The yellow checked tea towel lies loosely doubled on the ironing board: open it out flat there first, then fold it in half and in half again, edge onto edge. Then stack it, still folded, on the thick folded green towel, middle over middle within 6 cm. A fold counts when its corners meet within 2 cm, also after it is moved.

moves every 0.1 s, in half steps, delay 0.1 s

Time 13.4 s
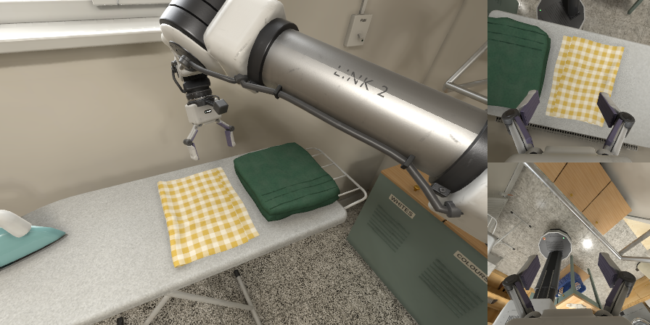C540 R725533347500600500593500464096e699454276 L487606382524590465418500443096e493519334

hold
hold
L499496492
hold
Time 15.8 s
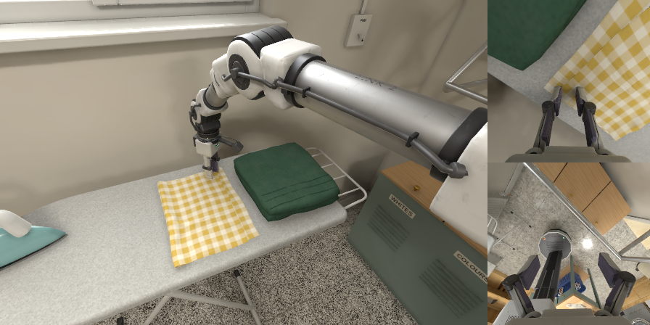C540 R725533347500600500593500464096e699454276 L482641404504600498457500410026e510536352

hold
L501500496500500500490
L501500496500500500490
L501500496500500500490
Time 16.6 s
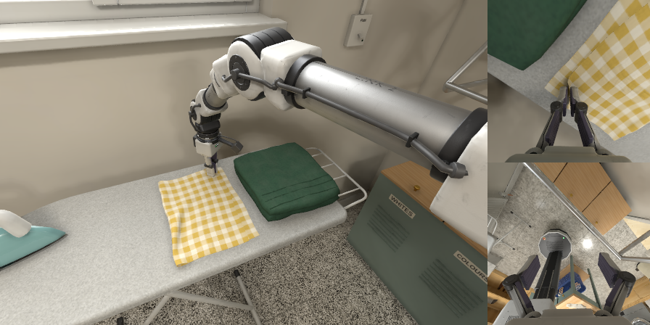C540 R725533347500600500593500464096e699454276 L482642404504600498456501410003e511537352

L502498494
hold
hold
hold
L495474490502504501500
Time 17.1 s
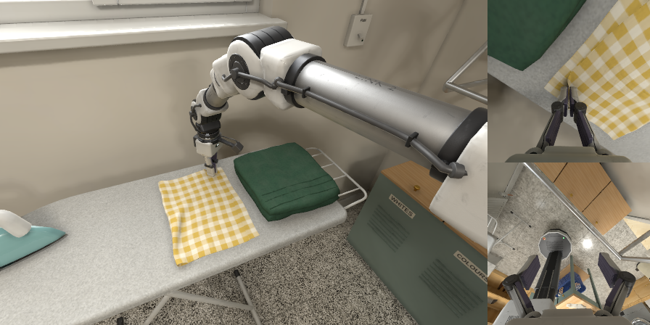C540 R725533347500600500593500464096e699454276 L482642404504600498457500410002e510536352

L485450484502508501500
L471430475503512503500
L456424465503514503500
L442424457504516501500
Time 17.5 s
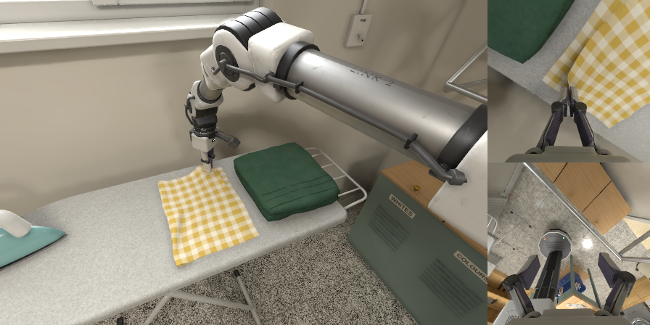C540 R725533347500600500593500464096e699454276 L478634402502600500452501412002e504529347

L430428452503516503500
L420440452502516501500
L413454451500518500500
L407466451501518498500
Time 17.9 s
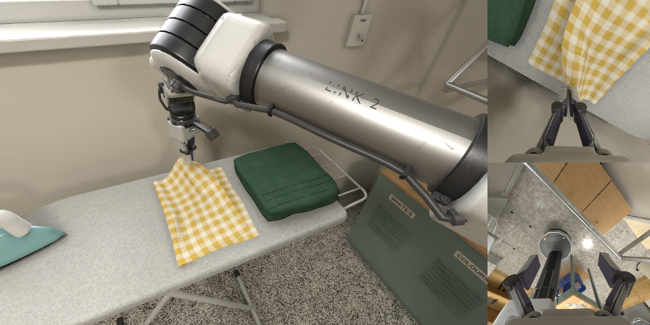C540 R725533347500600500593500464096e699454276 L465620394502600503443504418002e488526328

L406476450501518498500
L403488447504518501500
L404500446509518502500
L407514448515516507500
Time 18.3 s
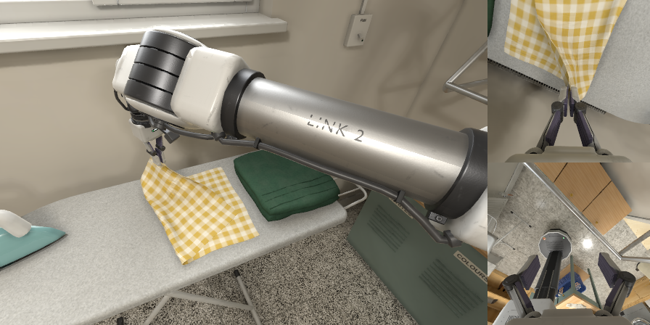C540 R725533347500600500593500464096e699454277 L445616386505600504433506426002e483533321

L410524451518516510500e498522499
L423528457518514513500e498520499
L435526465518510516500e498518496
L444526470518508516500e500516497
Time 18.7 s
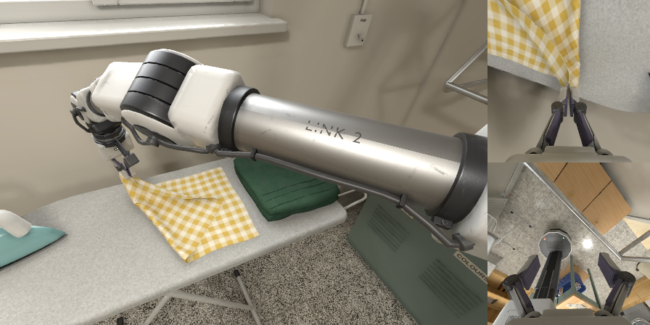C540 R725533347500600500593500464096e699455276 L427621376501599515425510435002e482538319

L447526470518508519500e501516498
L448528471520508520500e502518501
L451528474520508523500e505522507
L454526476518506521500e511530515
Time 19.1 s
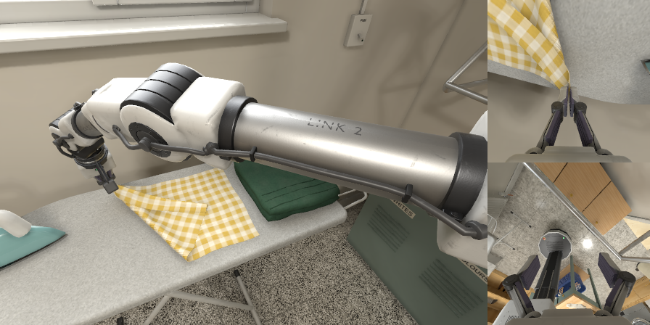C540 R725533347500600500593500464096e699454277 L415628371490596528420509441002e481542318

L459526477517506520500
L463530481516506522500
L466536484517506523500
L474534488515504519500
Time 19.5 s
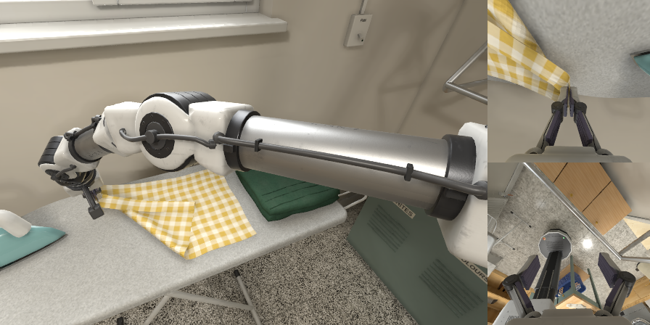C540 R725533347500600500593500464096e699454277 L406634367479589539416504445002e484549321

L488520489509502511500
L500506494
hold
hold
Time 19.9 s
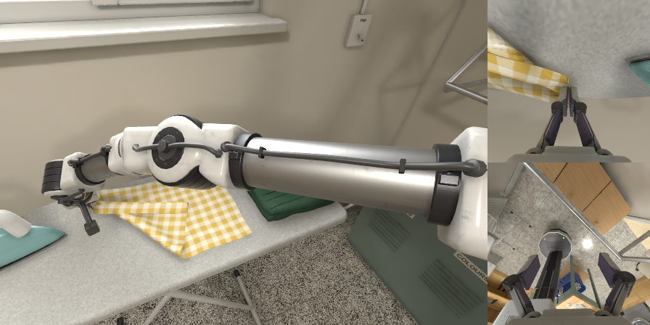C540 R725533347500600500593500464096e699454277 L402639365472584546415500447002e485558320

hold
hold
hold
L507496501
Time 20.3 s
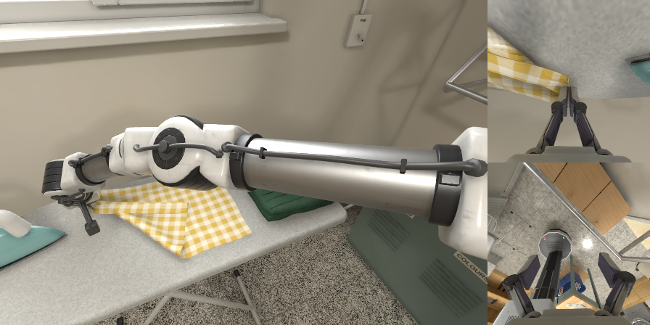C540 R725533347500600500593500464096e699454277 L402639365472584546415500447002e485558320

L509496502
hold
hold
hold
